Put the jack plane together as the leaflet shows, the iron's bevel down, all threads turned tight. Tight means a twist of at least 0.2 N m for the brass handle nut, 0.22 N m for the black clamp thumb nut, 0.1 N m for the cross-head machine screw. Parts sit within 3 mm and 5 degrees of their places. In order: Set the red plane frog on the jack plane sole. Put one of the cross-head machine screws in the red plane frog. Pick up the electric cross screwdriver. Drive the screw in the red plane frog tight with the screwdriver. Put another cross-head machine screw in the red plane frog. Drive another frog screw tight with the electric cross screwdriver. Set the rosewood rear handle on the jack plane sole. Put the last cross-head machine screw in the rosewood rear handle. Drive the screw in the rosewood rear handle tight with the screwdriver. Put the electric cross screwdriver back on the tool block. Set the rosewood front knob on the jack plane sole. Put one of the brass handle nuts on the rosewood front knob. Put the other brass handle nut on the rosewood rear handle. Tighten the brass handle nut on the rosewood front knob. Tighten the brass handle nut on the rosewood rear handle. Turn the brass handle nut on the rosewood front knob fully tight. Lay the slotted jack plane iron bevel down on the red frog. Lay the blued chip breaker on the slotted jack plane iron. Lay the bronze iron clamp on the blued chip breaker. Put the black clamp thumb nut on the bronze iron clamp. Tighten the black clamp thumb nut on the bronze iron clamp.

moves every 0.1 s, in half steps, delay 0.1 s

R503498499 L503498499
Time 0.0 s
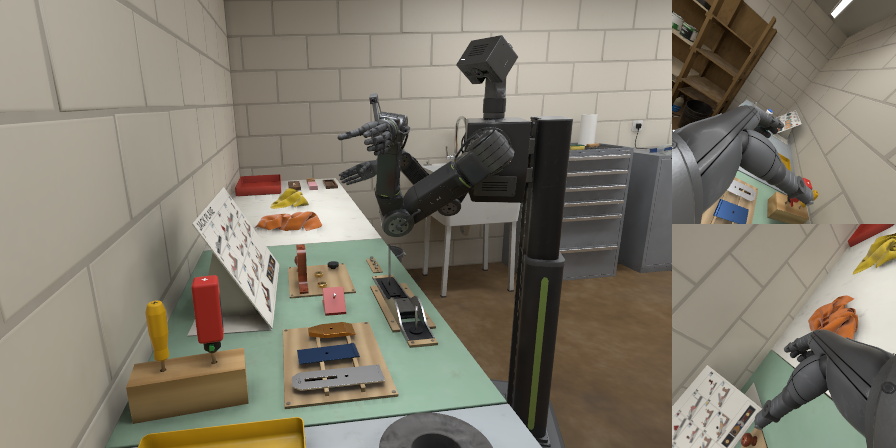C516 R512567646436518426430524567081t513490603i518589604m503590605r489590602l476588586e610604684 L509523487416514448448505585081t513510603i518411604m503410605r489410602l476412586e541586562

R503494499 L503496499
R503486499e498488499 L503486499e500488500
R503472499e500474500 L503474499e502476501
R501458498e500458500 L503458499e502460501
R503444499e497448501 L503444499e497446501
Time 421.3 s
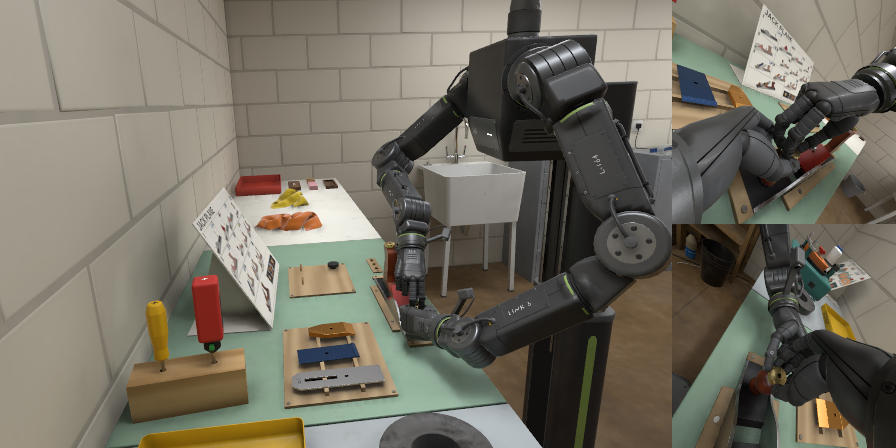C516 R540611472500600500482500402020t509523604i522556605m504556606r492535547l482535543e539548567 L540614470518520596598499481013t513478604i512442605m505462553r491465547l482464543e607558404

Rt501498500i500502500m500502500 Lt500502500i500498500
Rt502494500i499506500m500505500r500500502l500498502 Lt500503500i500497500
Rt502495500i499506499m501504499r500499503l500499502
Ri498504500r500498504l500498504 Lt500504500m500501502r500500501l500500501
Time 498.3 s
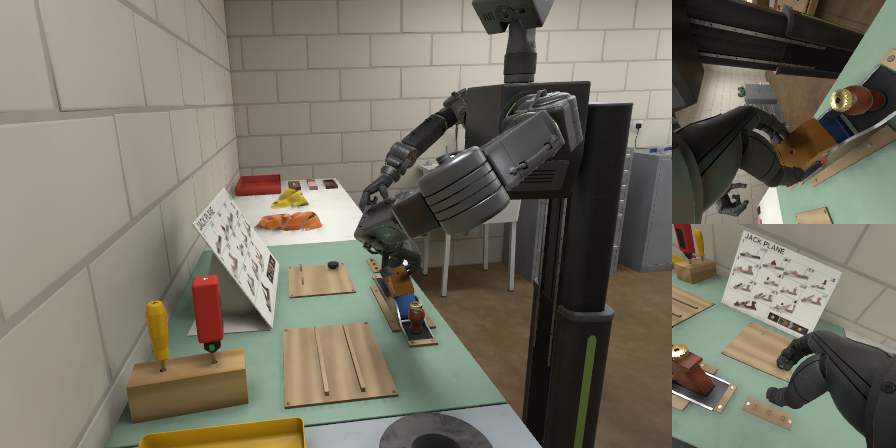C516 R527585573502593463400500495032t512517604i520562605m505562606r492534556l482534549e604512630 L534601490485576564403502475042t513489605i520434605m505434605r492464547l482465543e540536395

L529542510513528506500e491536523
L520542506508518506500e492526519
L511536502
L506526499502504501500
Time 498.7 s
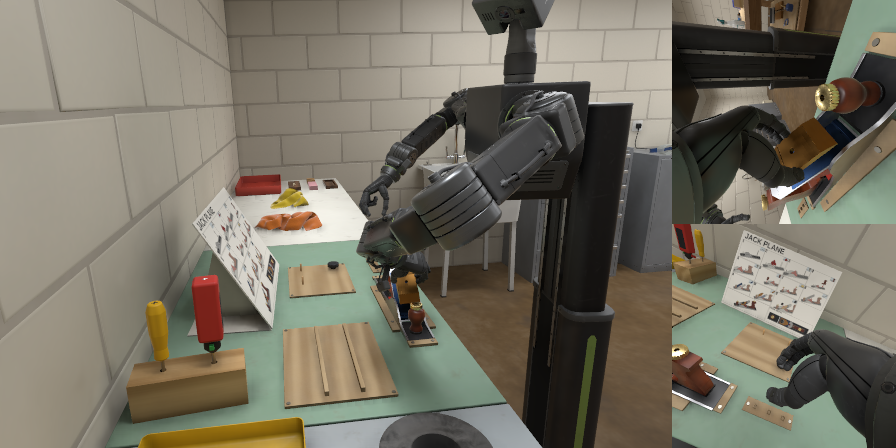C516 R527586573502593463400500495032t512517604i520562605m505562606r492534556l482534549e604512630 L538607492491571570401500488042t513489604i520434605m505434605r492464547l482465543e539541398

hold
hold
hold
hold
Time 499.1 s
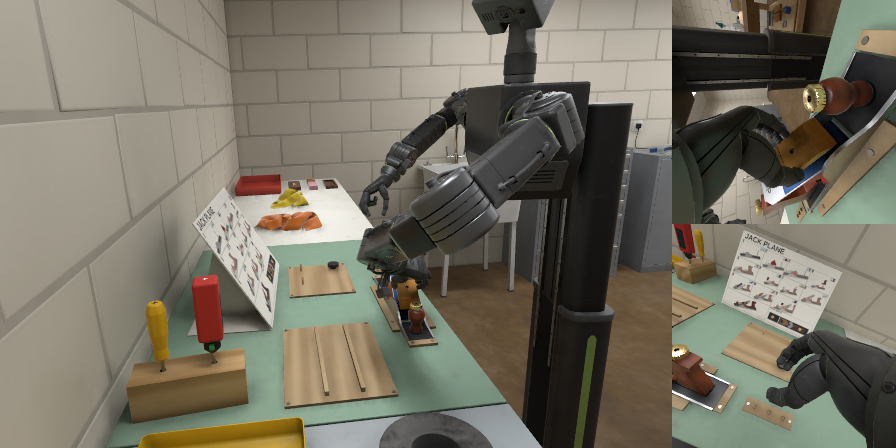C516 R527586573502593463400500495032t512517604i520562605m505562606r492534556l482534549e604512630 L538609492492571570401500488042t513489604i520434605m505434605r492464547l482465543e539542399

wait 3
L503500499
L502502501
L502504504500502500500
L502506508
L502508508
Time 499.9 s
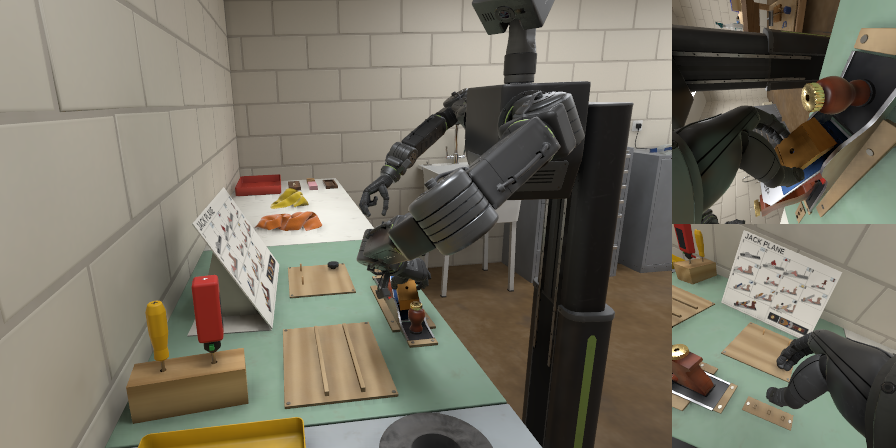C516 R527586573502593463400500495032t512517604i520562605m505562606r492534556l482534549e604512630 L538610492492571570401500489042t513489604i520434605m505434605r492464547l482465543e539543400

L500508510500502500500
L500508507
L502506508
L501506506
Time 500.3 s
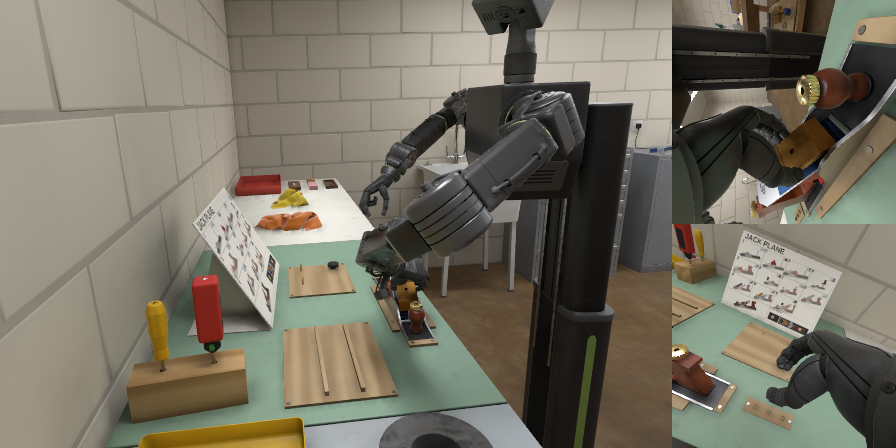C516 R527586573502593463400500495032t512517604i520562605m505562606r492534556l482534549e604512630 L538612494493571570401500490042t513489604i520434605m505434605r492464547l482465543e538544401

L502504504
hold
hold
Lt499475495
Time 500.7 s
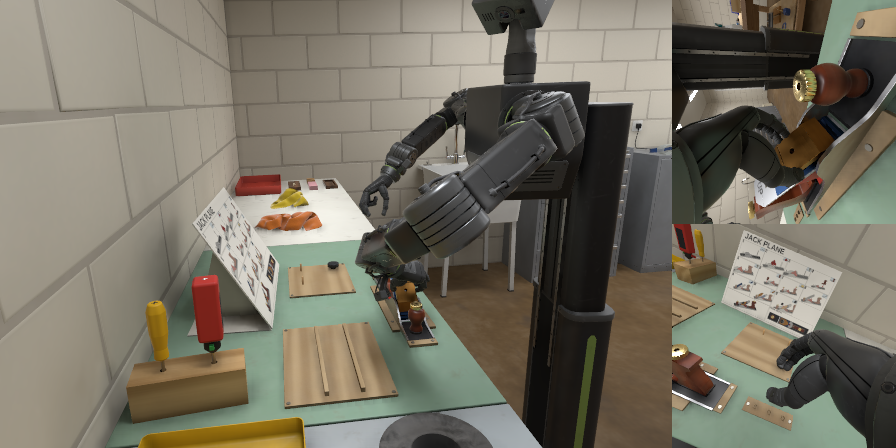C516 R527586573502593463400500495032t512517604i520562605m505562606r492534556l482534549e604512630 L538612495493571570401500490042t513489604i520434605m505434605r492464547l482465543e537545402

hold
hold
hold
hold
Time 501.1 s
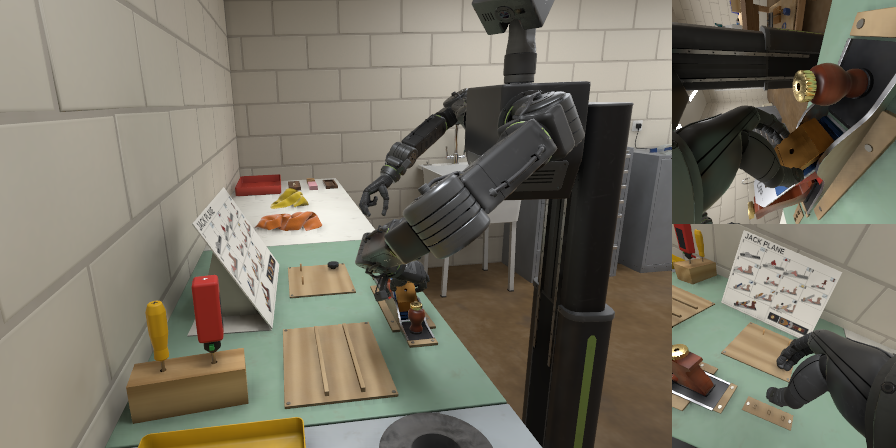C516 R527586573502593463400500495032t512517604i520562605m505562606r492534556l482534549e604512630 L538612495493571570401500490042t512489604i520434605m505434605r492464547l482465543e537545402

L502500501
L502502504499500502500
L502506508496498502500
L500508510
L500508510
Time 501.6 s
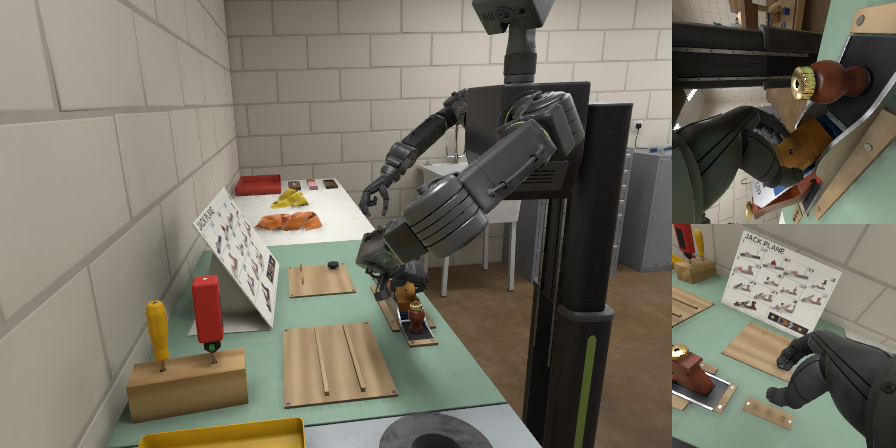C516 R527586573502593463400500495032t512517604i520562605m505562606r492534556l482534549e604512630 L538614496492572569401499489042t512489604i520434605m505434605r492464547l482465543e537545403

L502506508
hold
hold
hold
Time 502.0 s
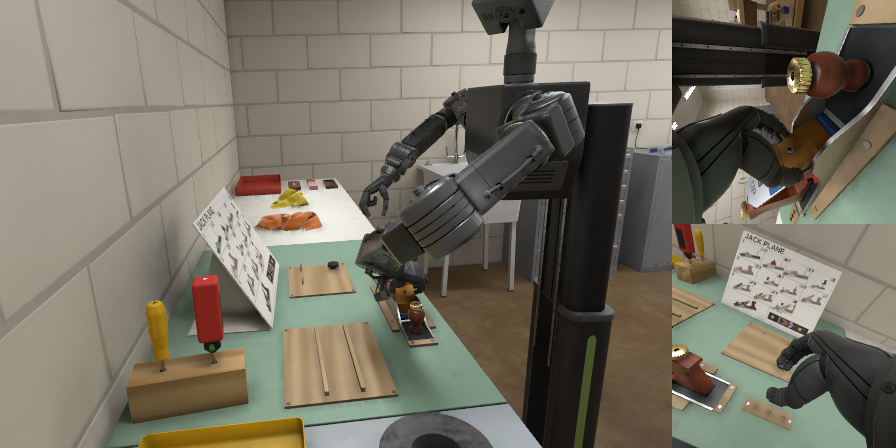C516 R527586573502593463400500494032t512517604i520562605m505562606r492534556l482534549e604512630 L538615497492572569401499489042t512489604i520434605m505434605r492464547l482465543e536546404

R502500501 Lt501481497i499509499m500509498
R501502506 L501498498t500493500i500503500m500503500
Lt500501500i500499500m500499500
Lt500501500i500499500m500499500
Lt500501500i500498500m500498500
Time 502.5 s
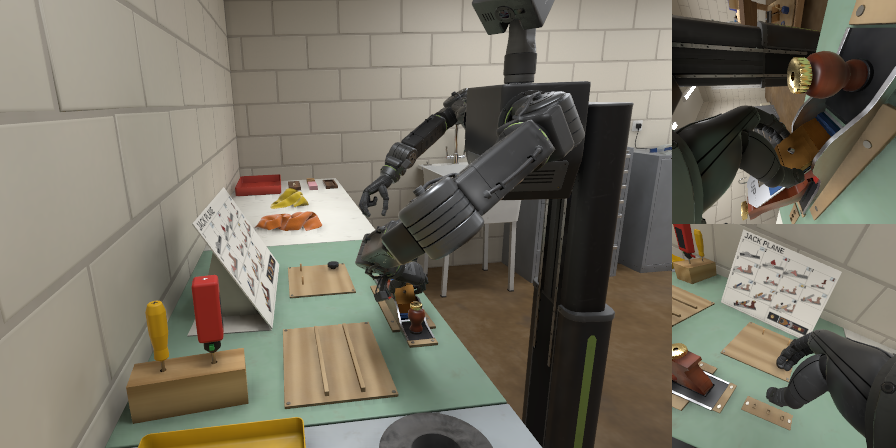C516 R527586574502593463400500494032t512517604i520562605m505562606r492534556l482534549e604512630 L538614497492572569401499489046t512491605i520433606m505433606r492464547l482465543e536546404

R503500499 L502498497t500502500i500498500m500498500
L503494492t500505500i500495500m500495500r500500501l500500501
L505484486t500507500i500492500m500493500r500502503l501502502
L506464477t500505500i500494500r500501505l500501504e506472477
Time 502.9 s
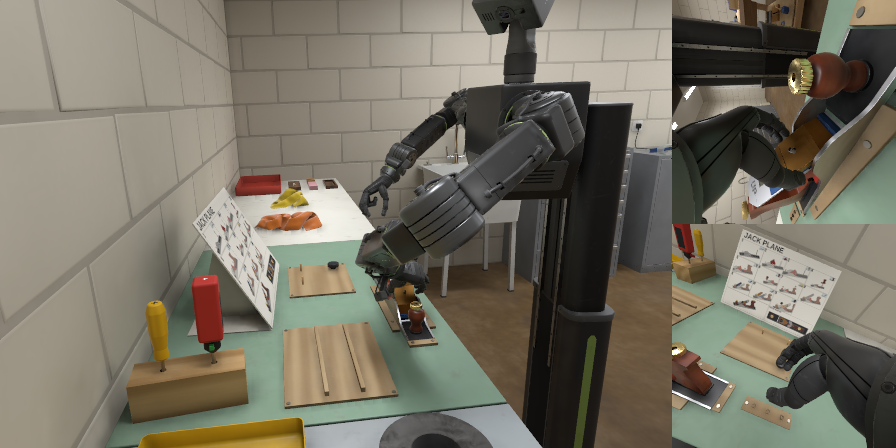C516 R527586574502593463400500495032t512517604i520562605m505562606r492534556l482534549e604512630 L538614496492572569401499489055t512496605i520428606m505428606r492465548l482466543e537545404

L504444469498500499500t500502500r500501503l500501503
L503436468492498497500r500500502
L499438473485494494500t500499500r500500502l501501504
L492452483474488489500
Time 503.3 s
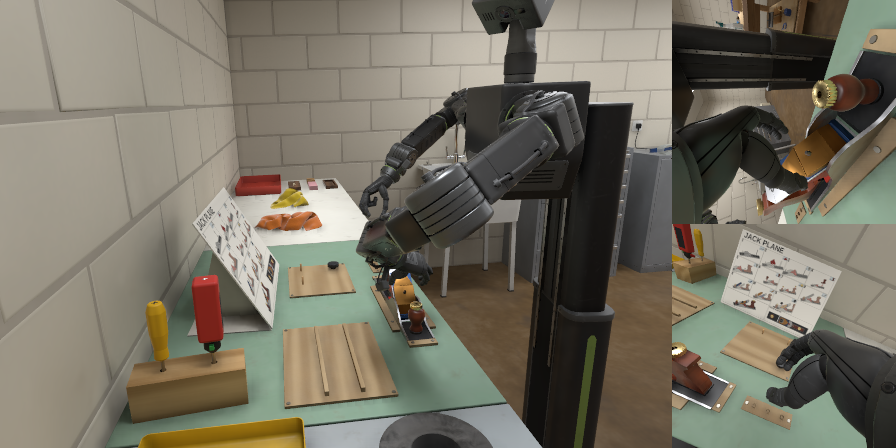C516 R527586574502593463400500494032t512517604i520562605m505562606r492534556l482534549e604512630 L538605491492575566401500488060t512498605i520425606m505425606r492466552l482467547e538538399

L487464491465484483500
L483476496459482482500r500500502e464456528
L482480498458480480500e461456536
L482482498455480481500
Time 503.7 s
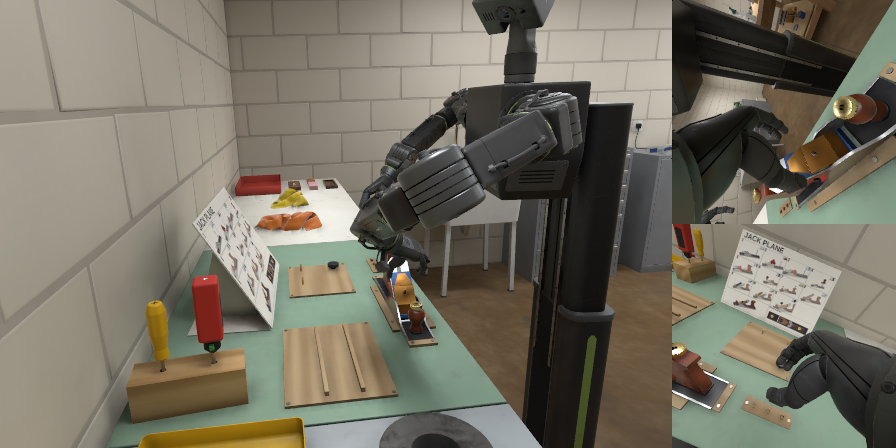C516 R527586574502593463400500495032t512517604i520562605m505562606r492534556l482534549e604512630 L536600490494587549403505478060t512497605i520425606m505425606r492466554l482468550e533531402

L482482498455480481500r500500501
L482482498455480481500
L482484498455480481500
L482484498455480481500
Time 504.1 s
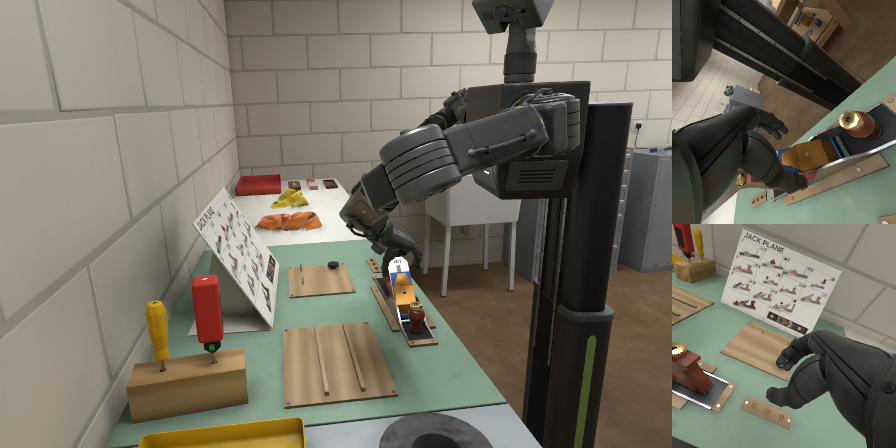C516 R527586574502593463400500494032t512517604i520562605m505562606r492534556l482534549e604512630 L533598489500597526407509466060t512497605i520425606m505425606r492466555l482468550e528526408

L482484498456480482500e468470553
L480484498458480480500e470470554
L480484498458480480500
L481486496455480481500
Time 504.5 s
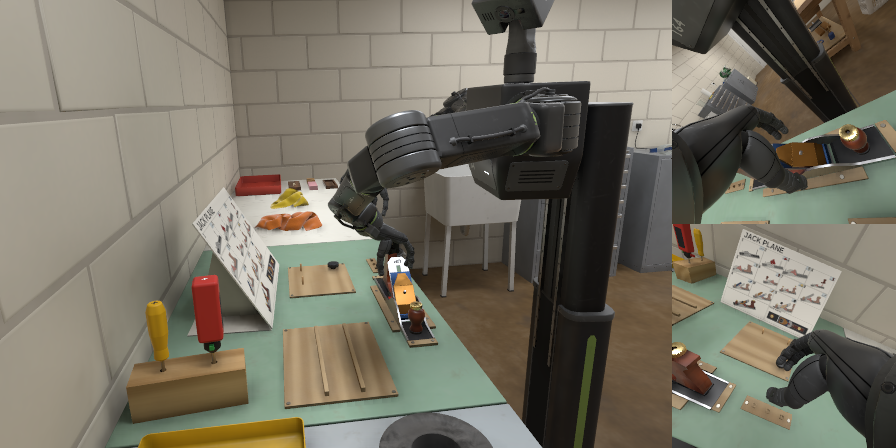C516 R527586574502593463400500495032t512517604i520562605m505562606r492534556l482534549e604512630 L530596488509600502412509453060t512497605i520425606m505425606r492466555l482468550e523521416

L481486496455482481500
L481486496456482482500
L479486495458480483500
L471488490463476484500
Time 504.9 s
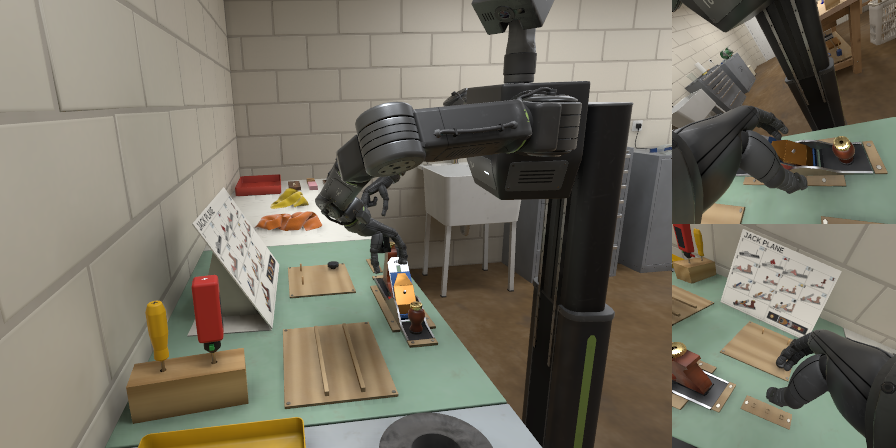C516 R527586574502593463400500495032t512517604i520562605m505562606r492534556l482534549e605512630 L526594487520596480418505443060t512497605i520425606m505425606r492466555l482468550e520519424

L460488480467472487500e492490522
L445490467478468492500e500490500
L429490456488464499500e506490480
L415492444497458505500e513494460
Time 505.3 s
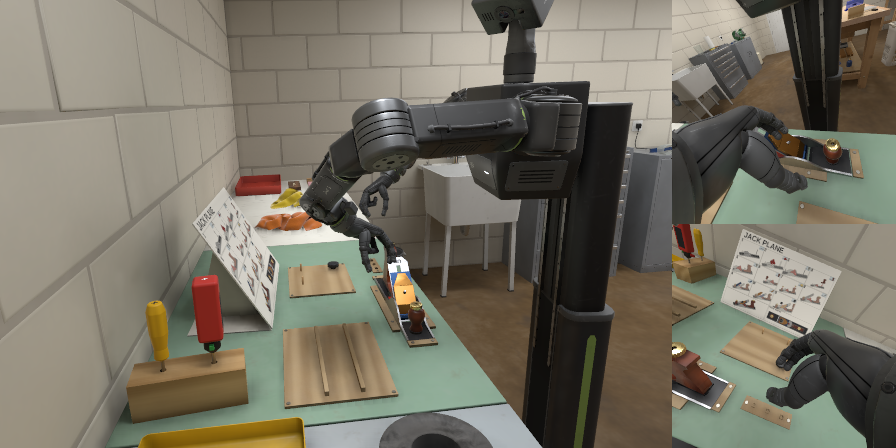C516 R527586574502593463400500495032t512517604i520562605m505562606r492534556l482534549e605512630 L519592483530591470429500429060t512497605i520425606m505425606r492466555l482468550e519517425

L404492434502454511500e518498449
L396492429505452513500e522500447
L394492425507452515500e520502450
L393492426507450515500
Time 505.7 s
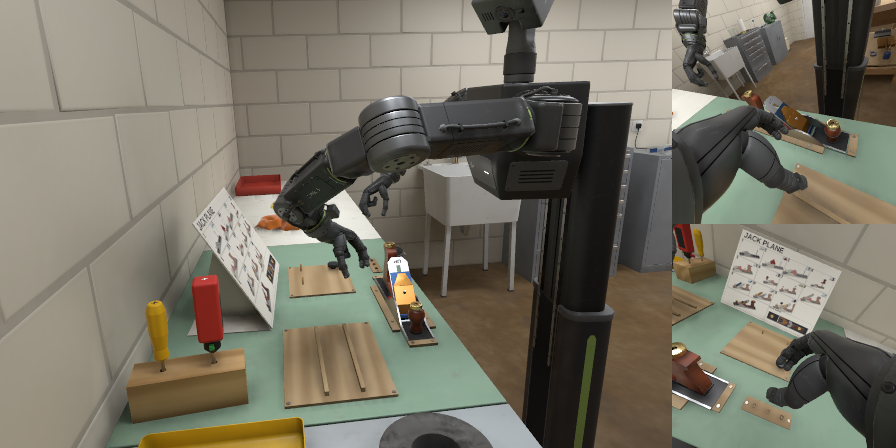C516 R527586574502593463400500495032t512517604i520562605m505562606r492534556l482534549e605512630 L503591473532593480450499414060t512497605i520425606m505425606r492466555l482468550e522517417

L396492426507452515500
L401492432507454515500
L414494438507460515500
L434496452505468511500
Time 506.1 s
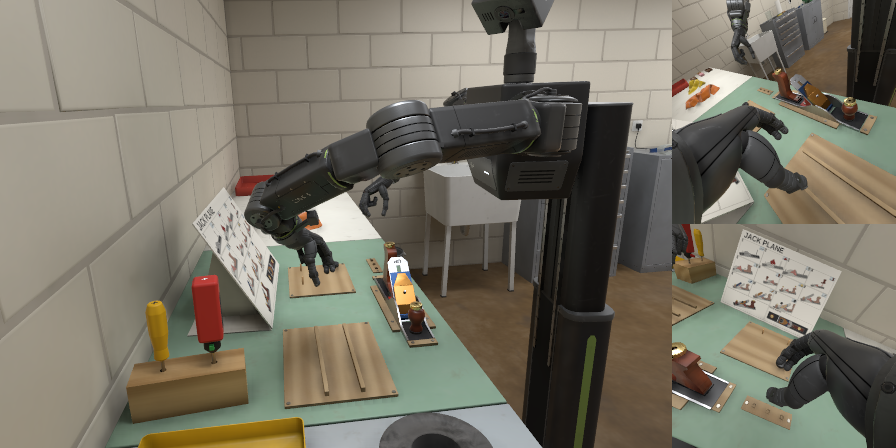C516 R527586574502593463400500495032t512517604i520562605m505562606r492534556l482534549e605512630 L486590462529595492474500404060t512497605i520425606m505425606r492466555l482468550e525519412

L455496467503478509500e501506496
L476498481e500500500
L491498492501494503500e499498502
Le498500503
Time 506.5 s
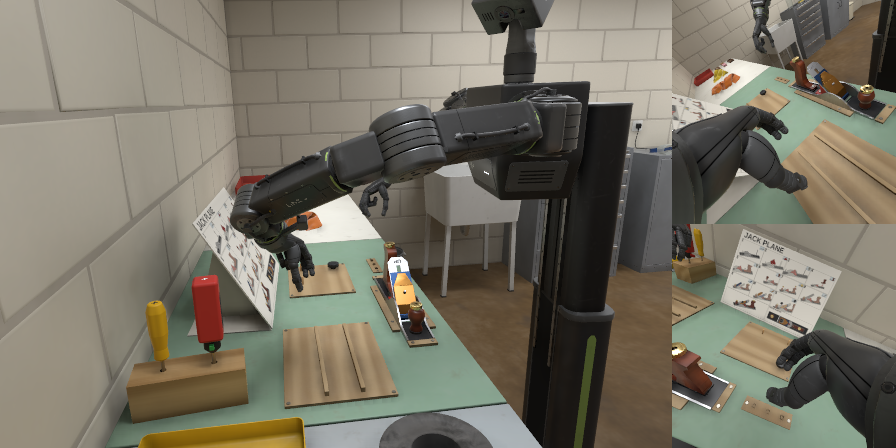C516 R527586574502593463400500495032t512517604i520562605m505562606r492534556l482534549e605512630 L480590458526597496483500401060t512497605i520425606m505425606r492466555l482468550e525520411

hold
hold
hold
B498497499
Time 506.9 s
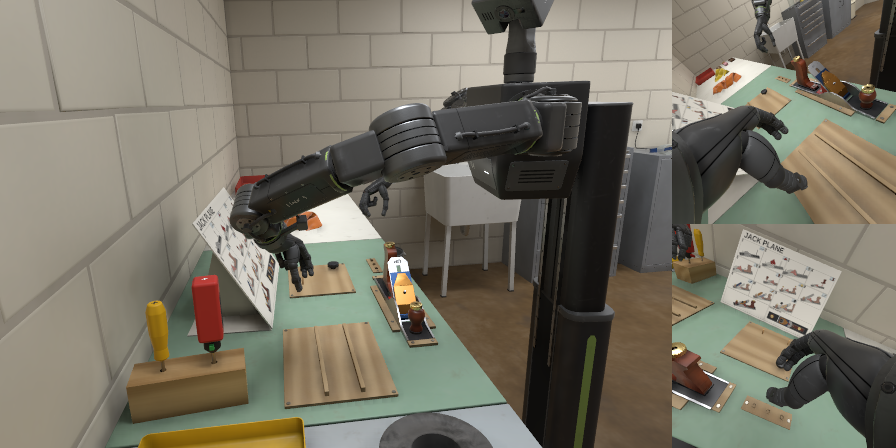C516 R527586574502593463400500494032t512517604i520562605m505562606r492534556l482534549e605512630 L480590458526596496484500401060t512497605i520425606m505425606r492466555l482468550e525520411

B493488495
B486475490
R507500507497500501500 B479463485
B473453481
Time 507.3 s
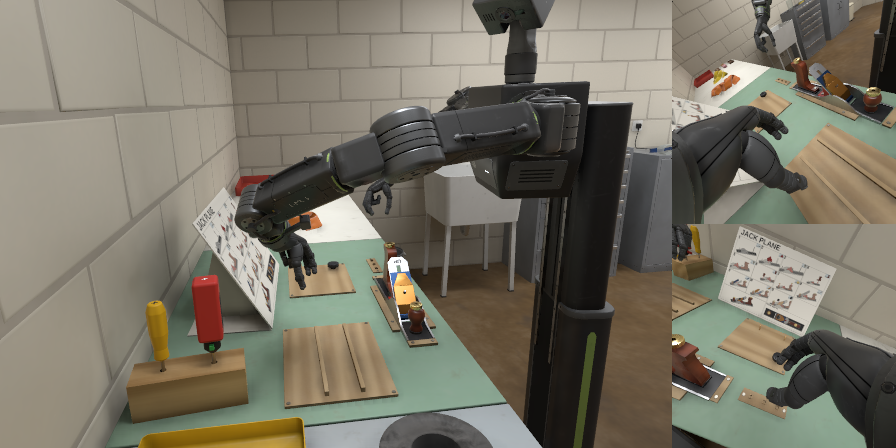C516 R534586583501593463400500497032t512517604i520562605m505562606r492534556l482534549e613511639 L484590469526596496481501402060t512497605i520425606m505425606r492466555l482468550e528519422

L508494510 B470447479
B469446478
B470448479
B473454481
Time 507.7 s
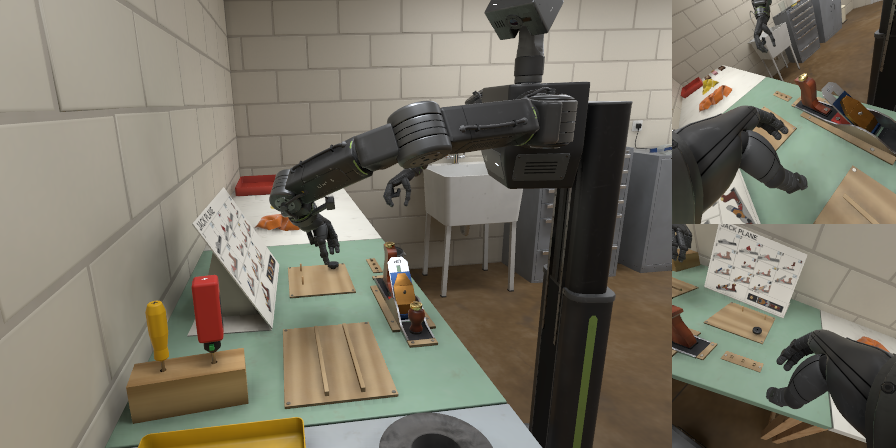C516 R553586611499592462400500503032t512517604i520562605m505562606r492534556l482534549e635512659 L497589500525597493475500403060t512497605i520425606m505425606r492466555l482468550e537520449

B479463485
B486475490
B493488495
hold
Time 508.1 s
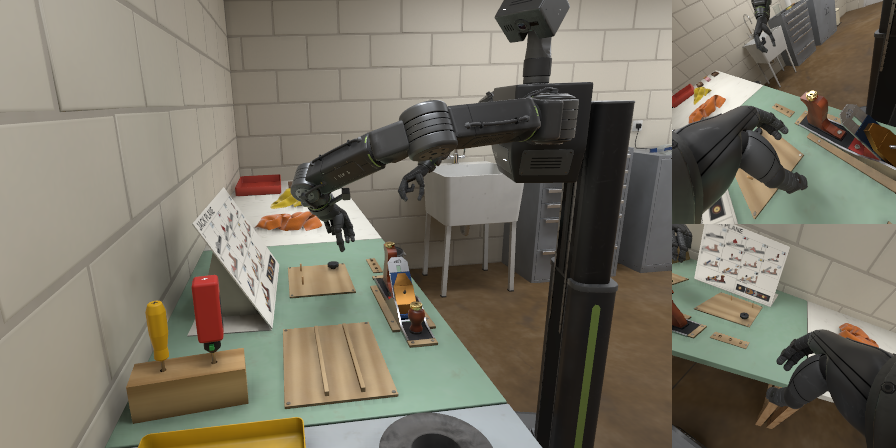C516 R564586624498592462400500506032t512517604i520562605m505562606r492534556l482534549e646512670 L504589515525597492472500404060t512497605i520425606m505425606r492466555l482468550e542520462

hold
hold
hold
hold
